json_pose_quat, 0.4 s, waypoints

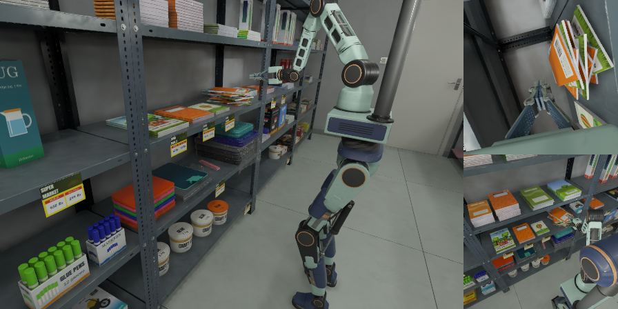R 639 -269 1123, 98 -10 -14, -14 1 -99, 0. Base. Camera -66 1200 1263, 45 -81 -38, -86 -51 5
{"arm": {"position": [0.639, -0.269, 1.123], "rotation": [0.438, -0.507, 0.561, -0.487], "gripper": 0.000}, "base": [0.000, 0.000, 0.000]}

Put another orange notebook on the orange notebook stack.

{"arm": {"position": [0.770, -0.286, 1.072], "rotation": [0.346, -0.500, 0.654, -0.451]}}
